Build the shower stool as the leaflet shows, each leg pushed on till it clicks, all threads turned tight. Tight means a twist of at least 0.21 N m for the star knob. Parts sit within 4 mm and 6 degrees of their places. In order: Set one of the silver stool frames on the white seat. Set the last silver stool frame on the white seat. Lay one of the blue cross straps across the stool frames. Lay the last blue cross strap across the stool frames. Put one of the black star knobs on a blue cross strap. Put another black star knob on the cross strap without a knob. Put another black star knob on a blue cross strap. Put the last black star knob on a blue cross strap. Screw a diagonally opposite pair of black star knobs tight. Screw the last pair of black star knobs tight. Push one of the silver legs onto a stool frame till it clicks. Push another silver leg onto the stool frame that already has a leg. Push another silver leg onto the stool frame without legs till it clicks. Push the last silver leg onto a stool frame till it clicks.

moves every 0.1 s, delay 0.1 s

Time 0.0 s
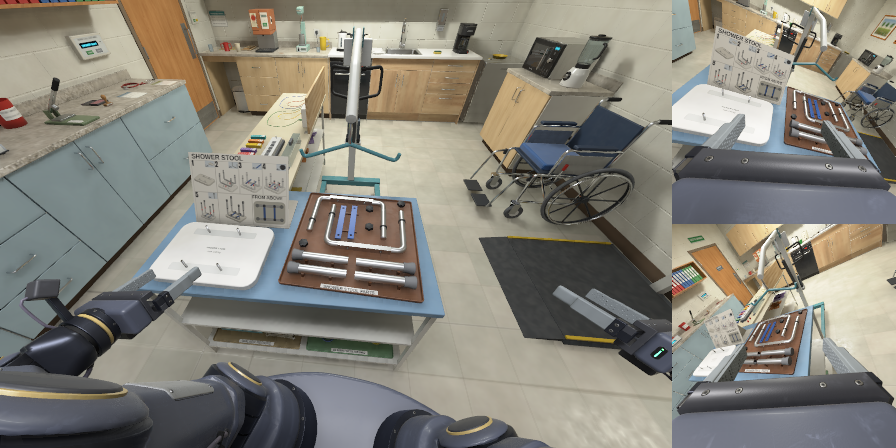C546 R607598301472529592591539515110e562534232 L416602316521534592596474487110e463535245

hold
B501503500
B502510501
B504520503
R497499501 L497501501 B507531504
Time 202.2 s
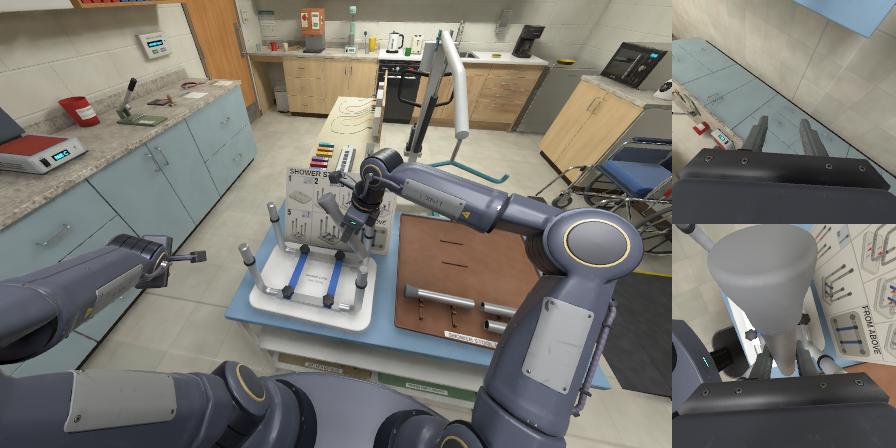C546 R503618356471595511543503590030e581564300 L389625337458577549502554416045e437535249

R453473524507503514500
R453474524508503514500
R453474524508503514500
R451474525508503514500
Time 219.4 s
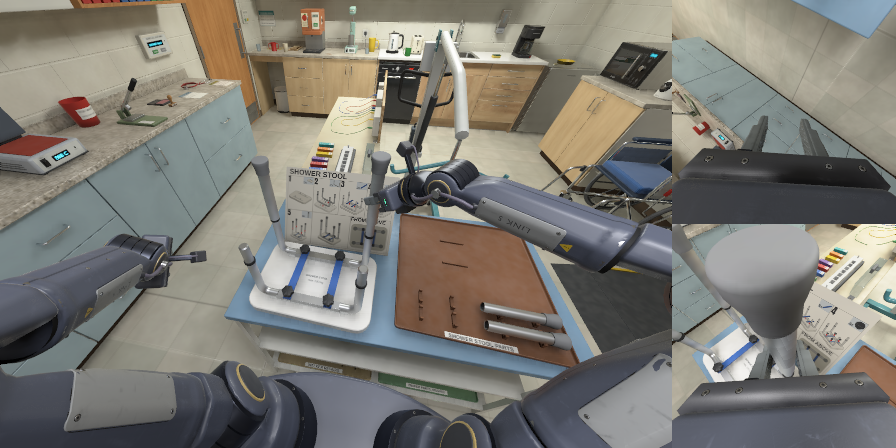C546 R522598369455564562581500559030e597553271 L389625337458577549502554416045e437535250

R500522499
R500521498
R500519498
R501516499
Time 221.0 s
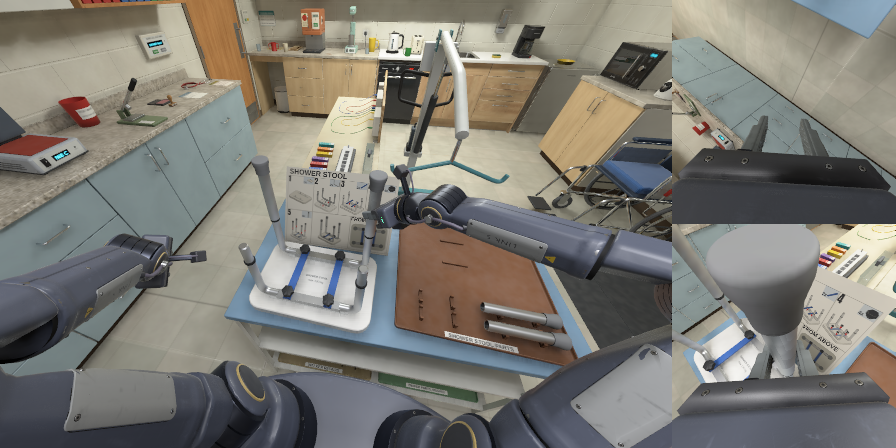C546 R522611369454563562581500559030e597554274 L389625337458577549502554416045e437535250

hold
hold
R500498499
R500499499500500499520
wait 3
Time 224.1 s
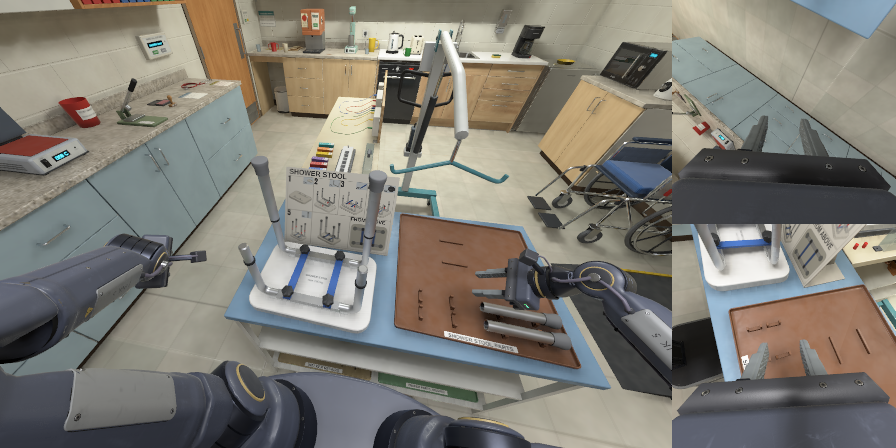C546 R595641328450576541543481588044e631596227 L388625338458577549502554416045e437535250

R543523476497491498500
R544523476496492499500
R544524476496492499500
R543526477496493499500
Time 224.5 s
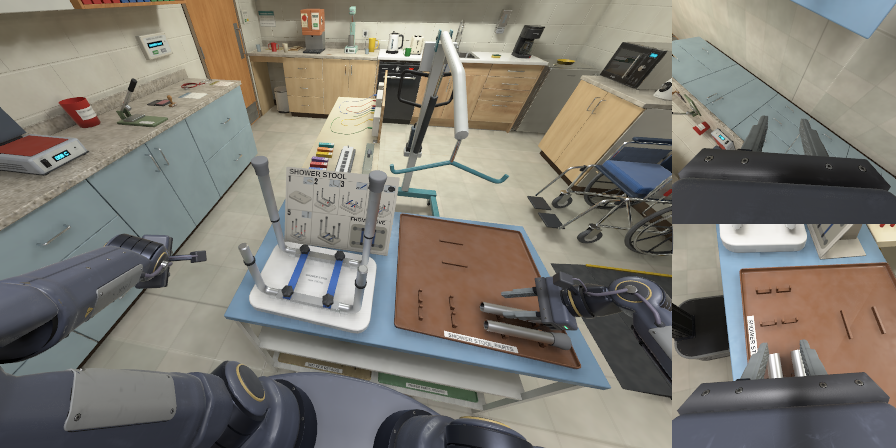C546 R614651318447579531532484593044e632604222 L388625338458577549502554416045e437535250

R541527479497494499500
R534524484
R526520488498498500500
R516515492
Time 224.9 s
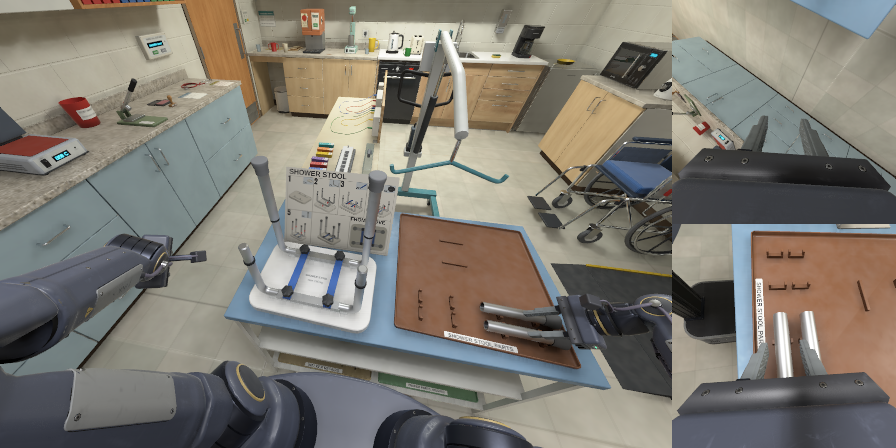C546 R630662309445580525525487596044e632611222 L388625338458577549502554416045e437535250

R508511496
R503505498
hold
hold
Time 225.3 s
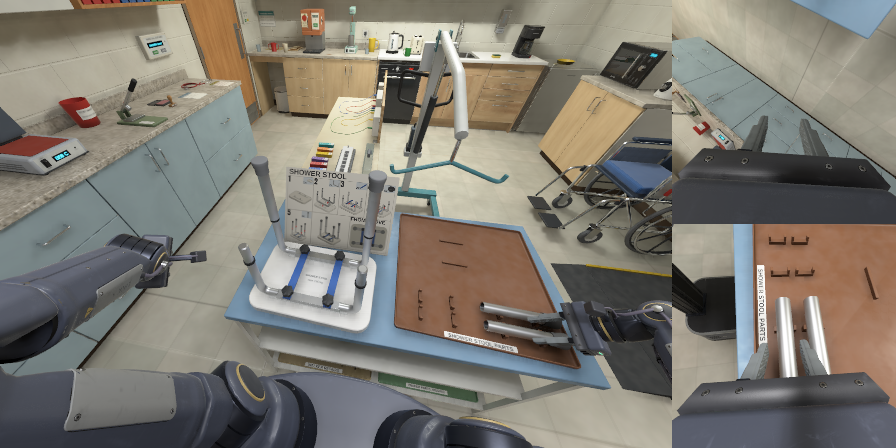C546 R633666308445580524524488596044e633614223 L388625338458577549502554416045e437535250

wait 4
R499499500
hold
R498499500
hold
hold
R498508501
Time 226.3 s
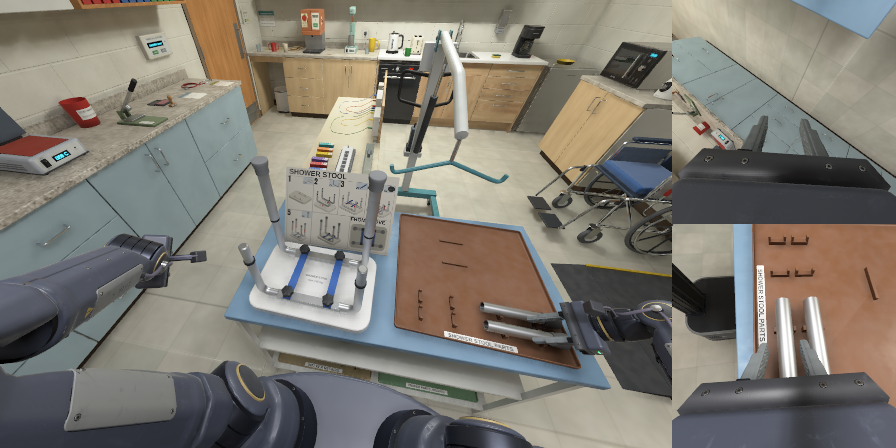C546 R633666308445580523524489596044e633614223 L388625338458577549502554416045e437535250

R496517503
R494521504
R494521504
R495520503500499499500
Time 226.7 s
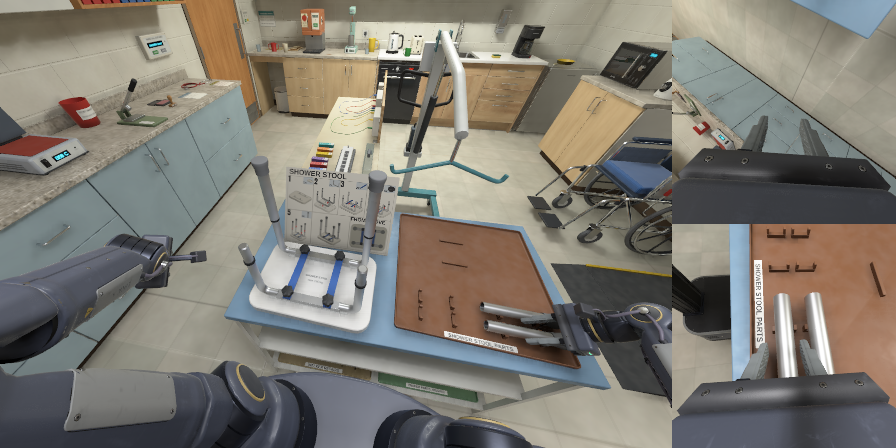C546 R632672309445580523524489596044e633617224 L388625338458577549502554416045e437535250

R495517503
R497510502
hold
hold
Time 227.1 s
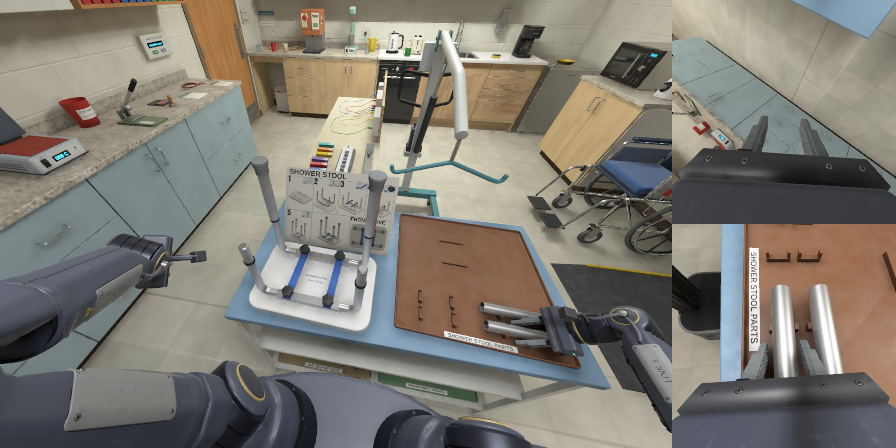C546 R630679311445580523523489597044e633621225 L388625338458577549502554416045e437535250

R499499499500500500460
R499499500500500500460
R499499500501500500460
hold
R499499499500500500462
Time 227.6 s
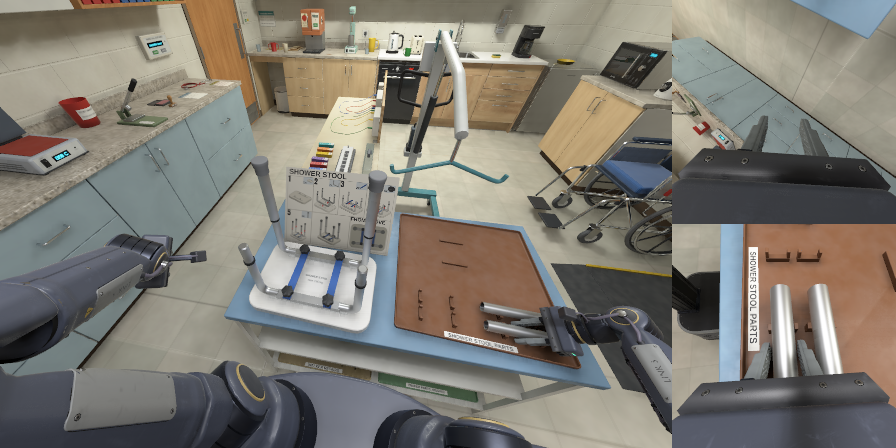C546 R630679311445580524523488596031e633621225 L388625338458577549502554416045e437535250

hold
hold
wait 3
R499487499
R497474499501499500500
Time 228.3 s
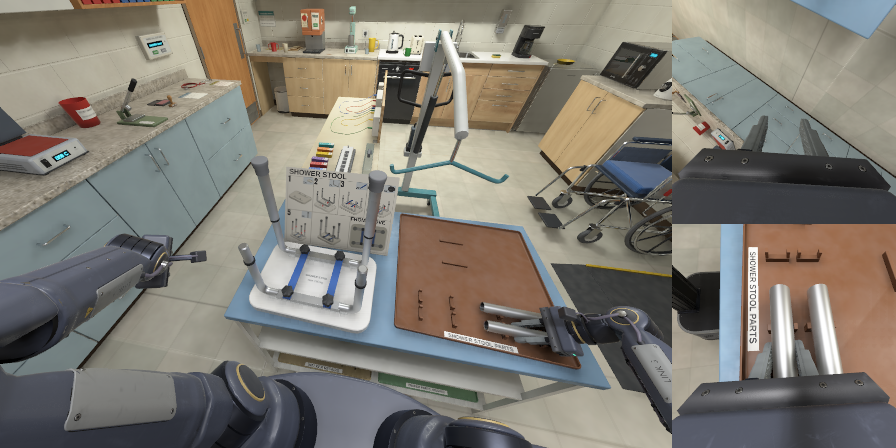C546 R630679311445580523523488596030e633621225 L388625338458577549502554416045e437535250

R485465500503496498500
R471463500505492496500
R461462500507489494500
R456461501509487494500
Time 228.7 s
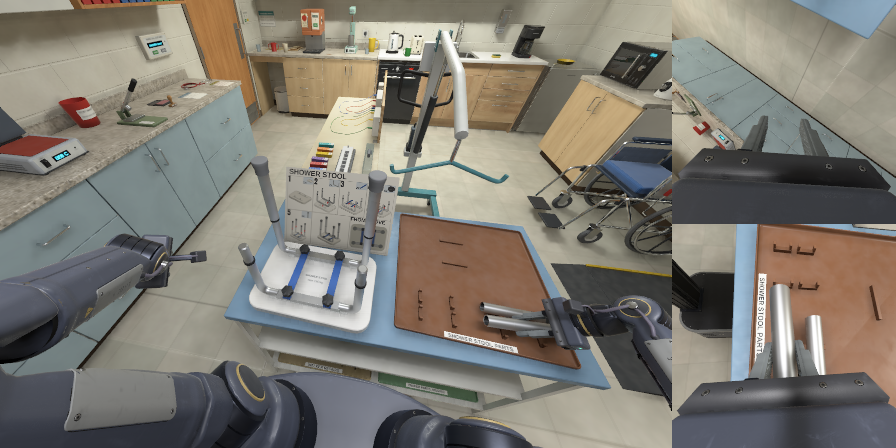C546 R622665311446581523515483597030e633614223 L388625338458577549502554416045e437535250

R455462501510485494500
R456464501511485494500
R456465502511485494500
R455466502511485494500
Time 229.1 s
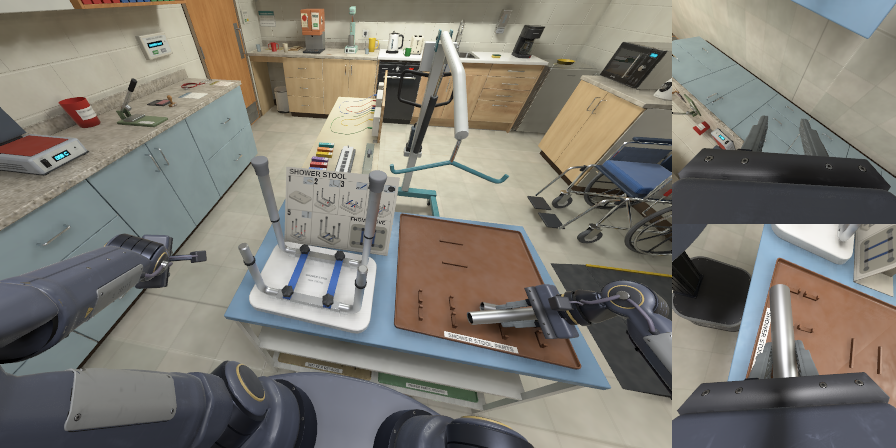C546 R601648312450583524489466593030e631604220 L388625338458577549502554416045e437535250

R455467503512485494500
R454468502512484494500
R454468503512484494500
R453469503512485494500
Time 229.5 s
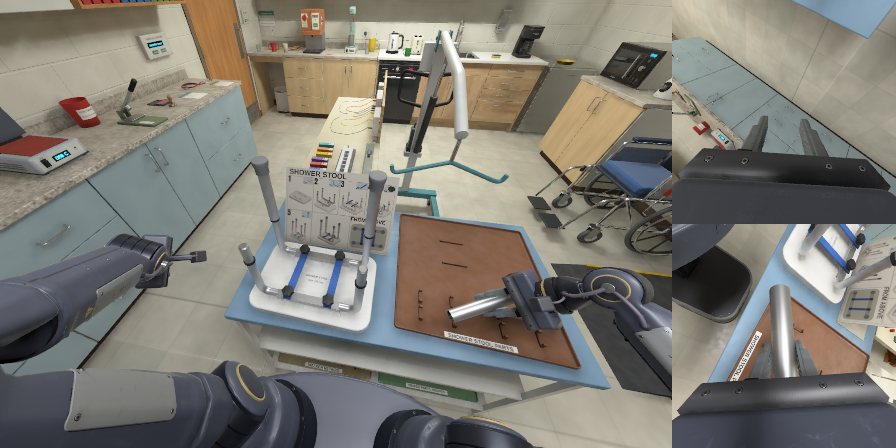C546 R585636313452583527468455583030e631600221 L388625338458577549502554416045e437535250

R453470504512486494500
R452470504512485494500
R453472505512485495500e498481526
R452472505513486495500
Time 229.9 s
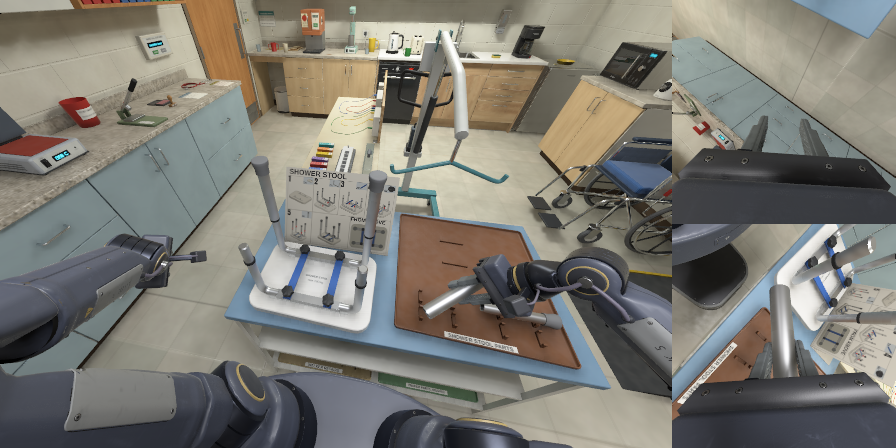C546 R565624315454583531447446565030e631594230 L388625338458577549502554416045e437535250

R452473505513486494500
R451474506513486494500
R450476507513486495500e487473534
R450476507513486495500e483471532
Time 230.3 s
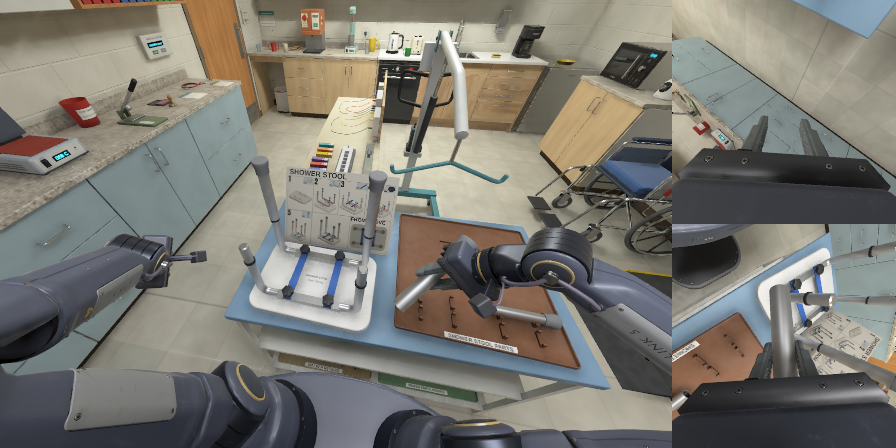C546 R545613318454581537431442542030e628584243 L388625338458577549502554416045e437535250

R449477507513486494500e478468532
R451479507513486494500e475469530
R451479508513486494500e472469528
R450480509514486494500e468469526
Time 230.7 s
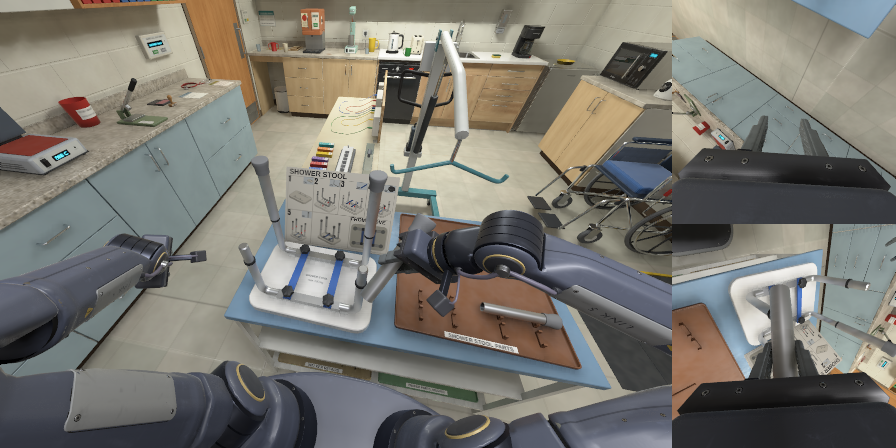C546 R523604321453578541419443515030e620571257 L388625338458577549502554416045e437535250

R450481511514487494500
R450483511514487495500
R450484511514487495500
R449485512514487494500
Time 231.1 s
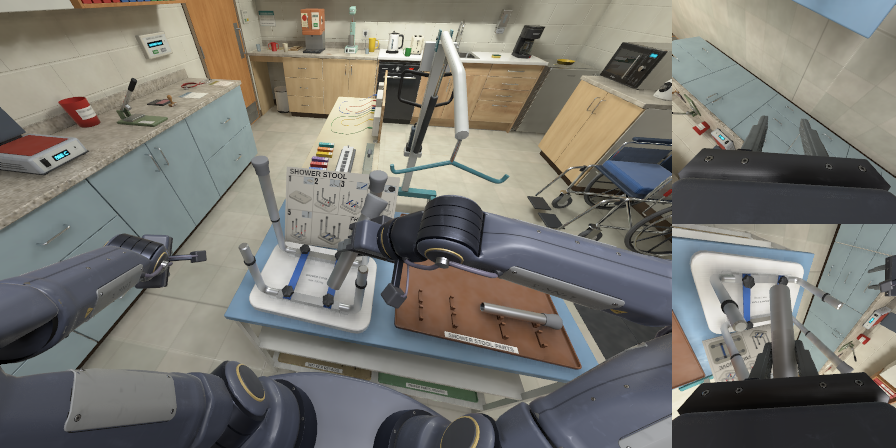C546 R502596326451573547414450487030e605558268 L389625337458577549502554416045e437535250

R448487513514488493500
R448489514514488493500
R448490514514487494500
R450492515514487494500
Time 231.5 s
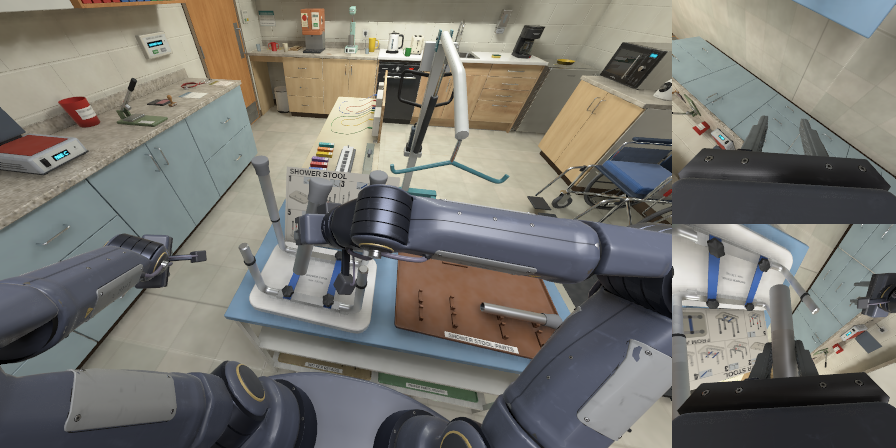C546 R480591331449569551414464463030e588553282 L389625337458577549502554416045e437535250

R449493516515488493500
R448495517515489493500
R447497518514489493500
R449499518513489493500
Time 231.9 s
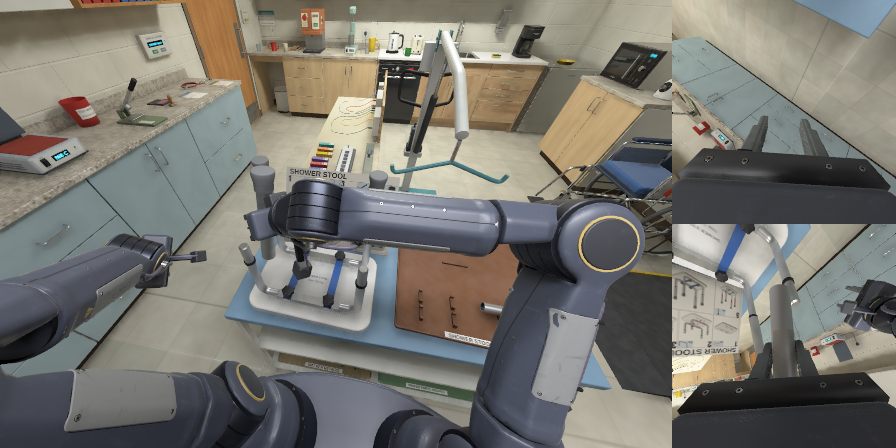C546 R457589338446563555420483442030e569554295 L389625337458577549502554416045e437535250

R457501517511491494500
R465502514509494496500
R476504511506496497500
R486504507
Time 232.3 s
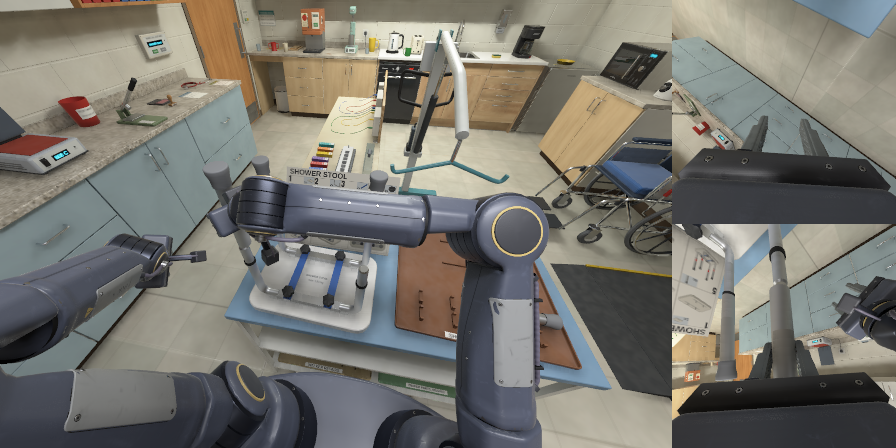C546 R439589344444560557427498431030e551558302 L389625337458577549502554416045e438535250

R495503504501499500500
R500500501501500500500
hold
R501499499
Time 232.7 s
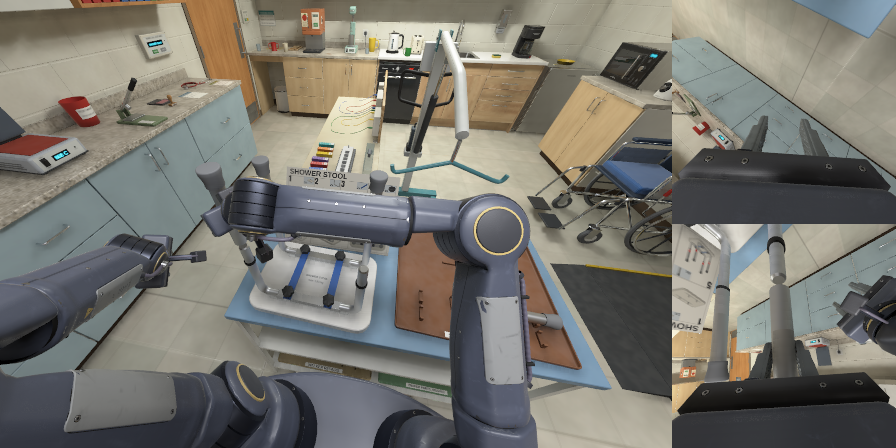C546 R437590346444559558428500430030e547560304 L389625337458577549502554416045e438535249

hold
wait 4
R503499498
hold
hold
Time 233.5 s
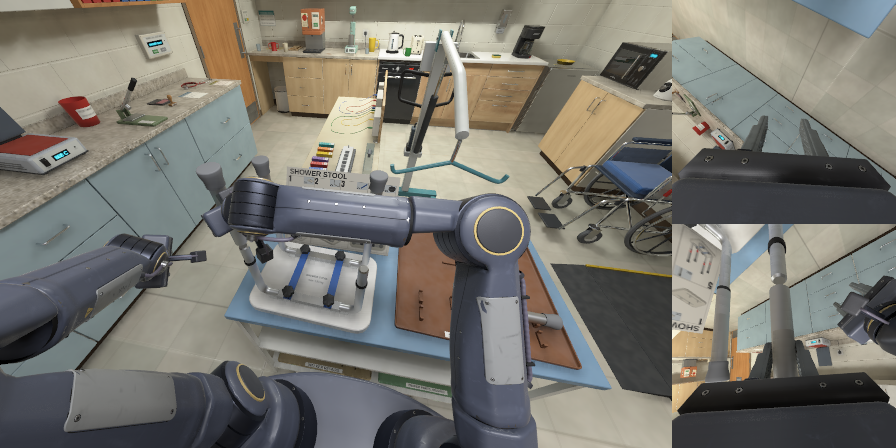C546 R437590346444559558428500430030e548560303 L389625337458577549502554416045e438535249

hold
R501504498
R501509497500499500500
R502511497
R502510498
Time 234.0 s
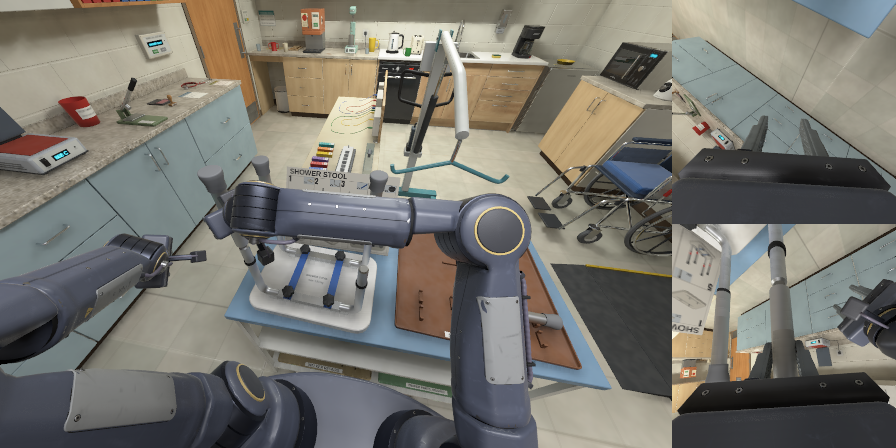C546 R437592346444559558429500430030e548560304 L389625337458577549502554416045e438535250

R501509499
R500508499
R501505499
hold
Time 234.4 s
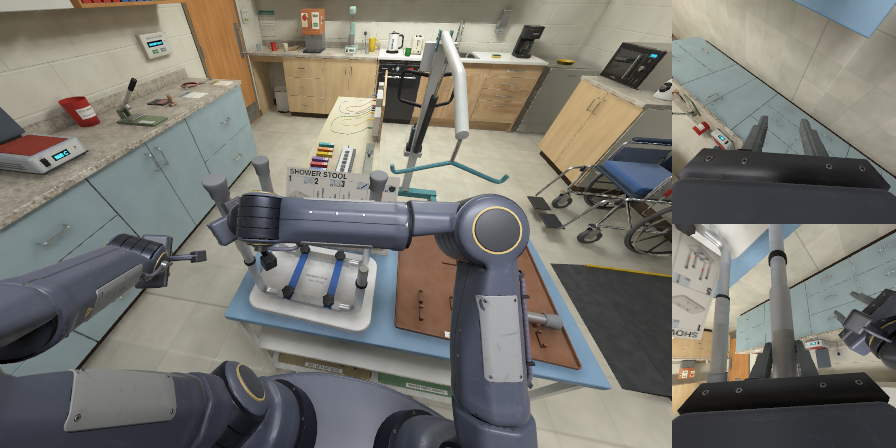C546 R437597346443559557429500430030e548561305 L389625337458577549502554416045e438535250

hold
hold
R501508498
R501516498
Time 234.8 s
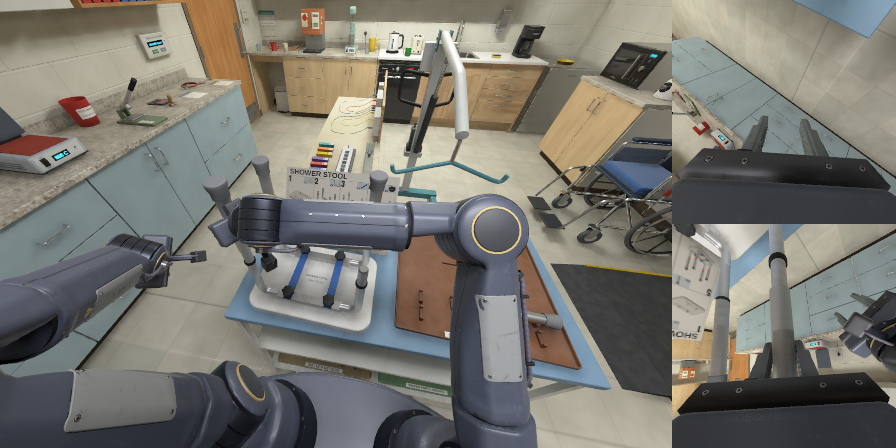C546 R437597346443559557429500430030e548561305 L389625337458577549502554416045e438535249

R501522499
R501521499
R501519499e500508507
R501516498
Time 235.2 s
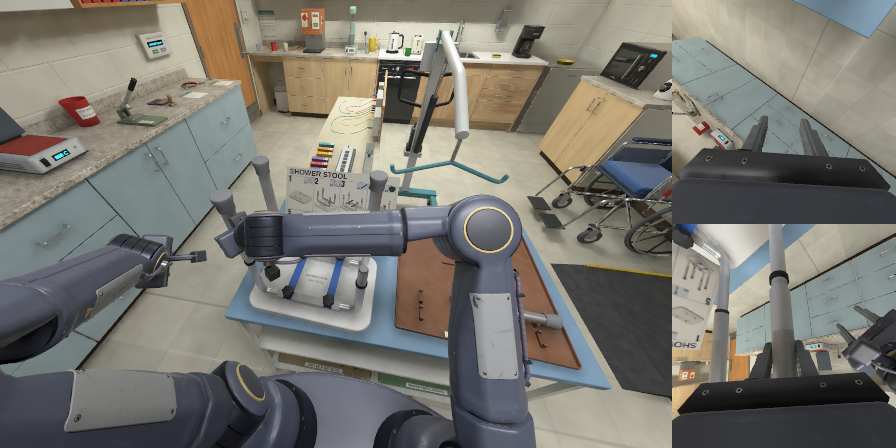C546 R437607346443559557429500430030e548564307 L389625337458577549502554416045e438535250

R502514499
R501512498
R501516499
R501520499
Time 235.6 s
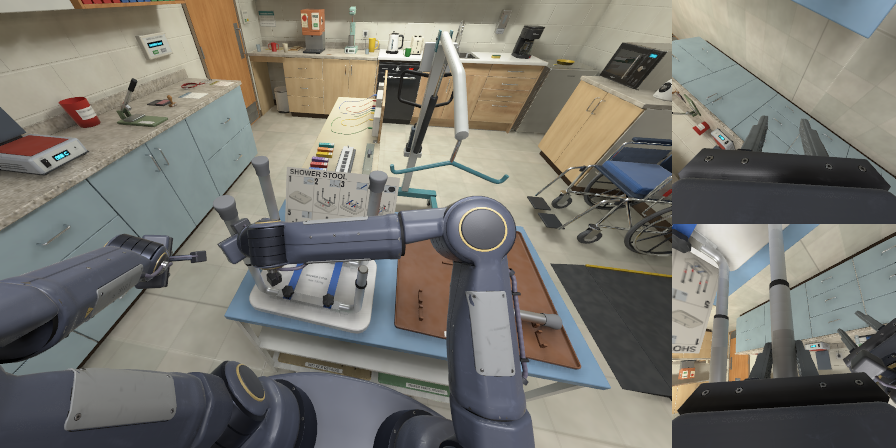C546 R437610346443558558429500430030e548564308 L389625338458577549502554416045e437535250

hold
hold
hold
R502512499
R501505499
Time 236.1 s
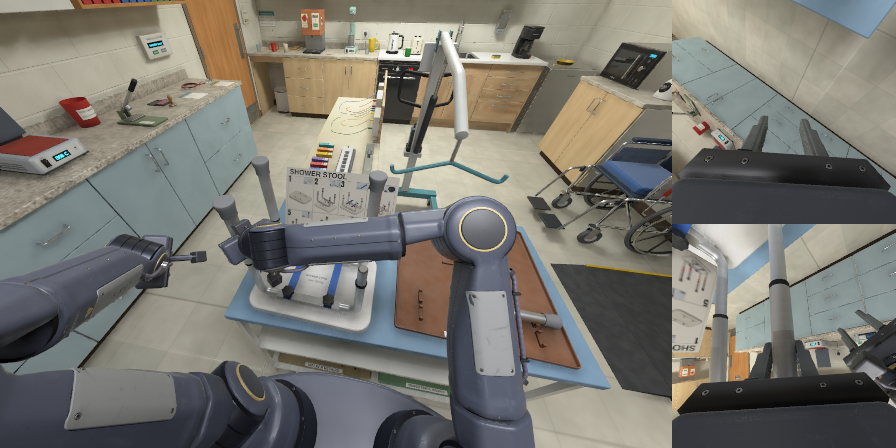C546 R437610346442556559429500430030e548564308 L389626338458577549502554416045e437535250

R502501498
R502498498
R501497498
hold
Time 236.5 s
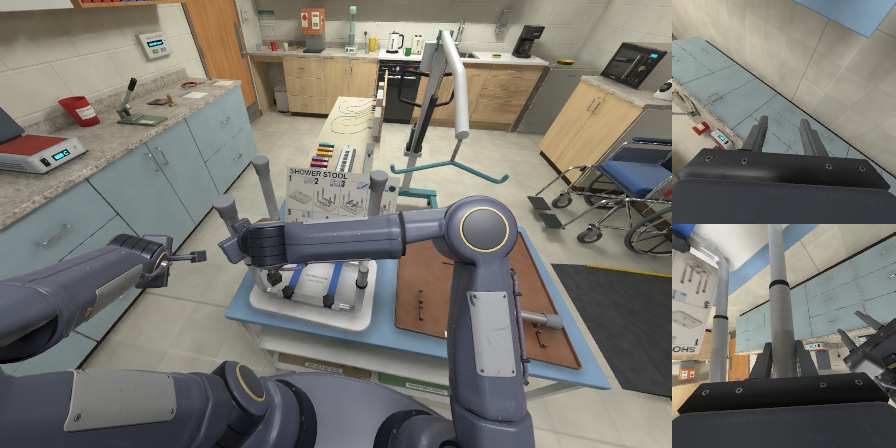C546 R437610346443558558429500430030e548564307 L389625337458577549502554416045e438535250

hold
hold
R501498499
R501499499500500500520
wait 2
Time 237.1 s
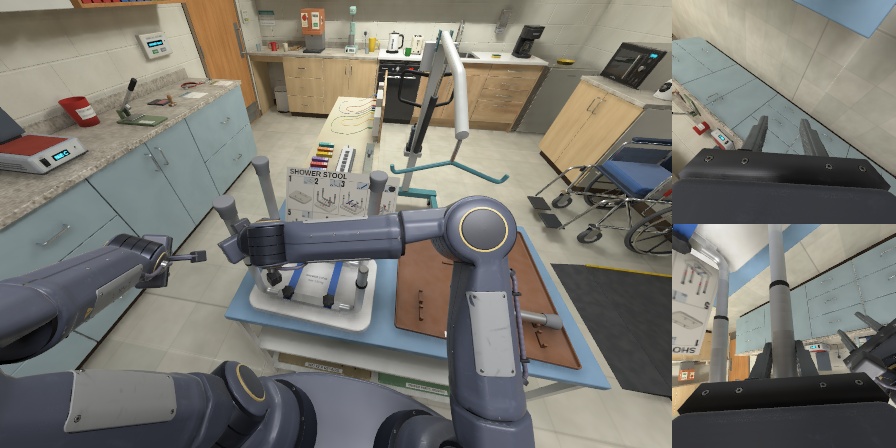C546 R437610346443559558429500430030e548564307 L389625337458577549502554416045e438535249

hold
hold
R502501498
R503499497
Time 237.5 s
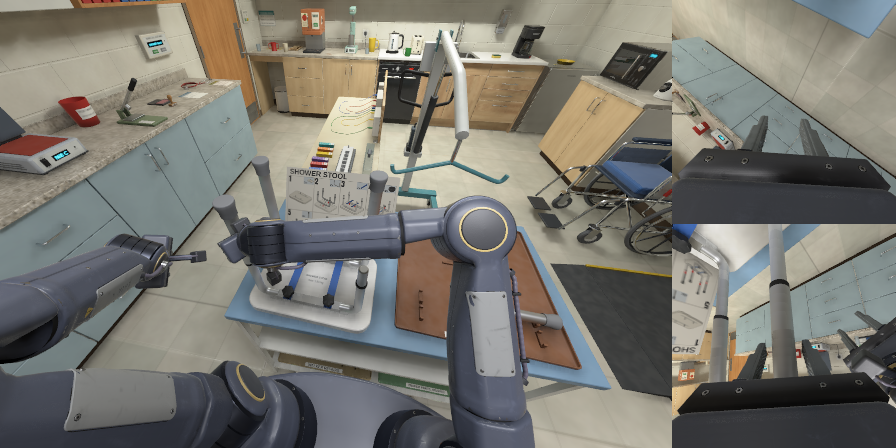C546 R437610346443559558429500430050e548564307 L389626337458577549502554416045e438535250

R508493492
R513487486
R517483483500501500500
R519482482499501500494
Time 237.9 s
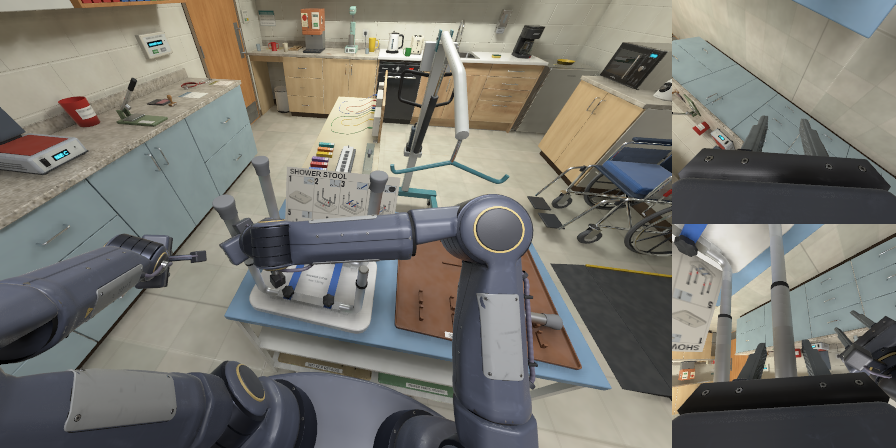C546 R441606342443559558429500430050e551562305 L389625337458577549502554416045e438535249

R523483482497502501500
R528487483495504502500e525490487
R539490483492508504500e534490484
R549492483489510506500
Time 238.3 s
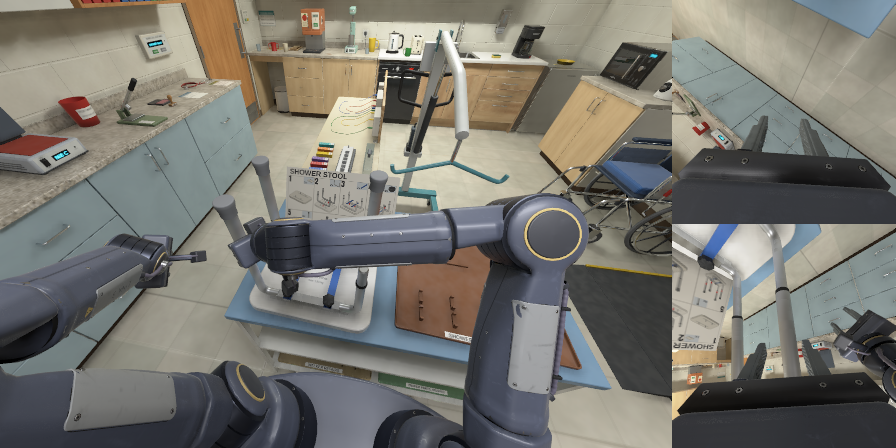C546 R451600335444560557426494433045e560556300 L389625337459577549502554416045e438535250

R552495484488511506500
R552499486487512506500
R550502487486512506500
R550503489486512507500
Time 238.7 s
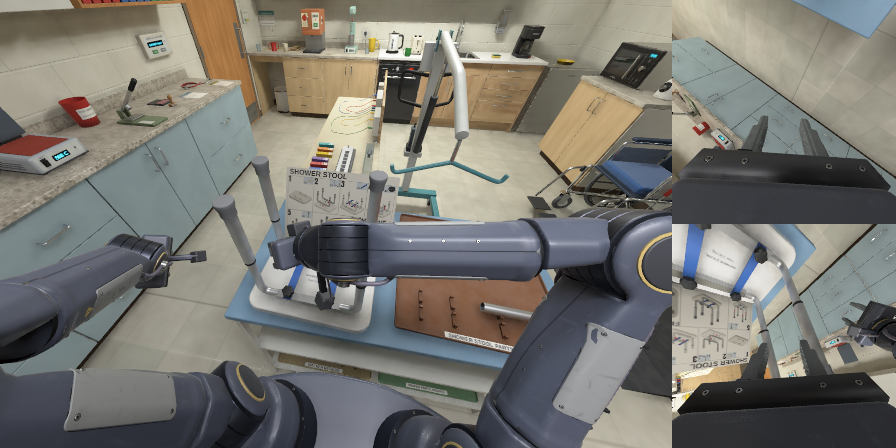C546 R472599329448565555417476449044e578552288 L389625338458577549502554416045e437535250

R550504490486513507500e540502467
R552506491486513506500e539506467
R550507492487512506500e537510469
R550508493487513506500e537515471
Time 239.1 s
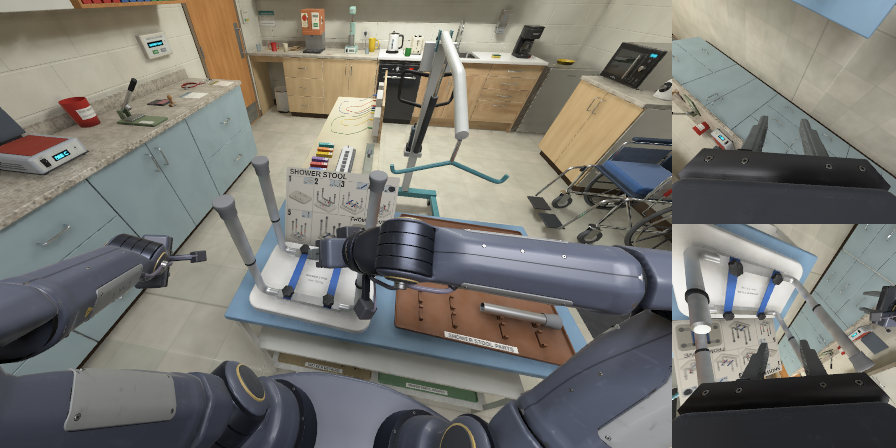C546 R493601325451571551413460471044e595552274 L389625338459577549502554416045e437535250

R549509494487513506500
R550511494487513506500
R550512494487514507500
R550513495487514507500
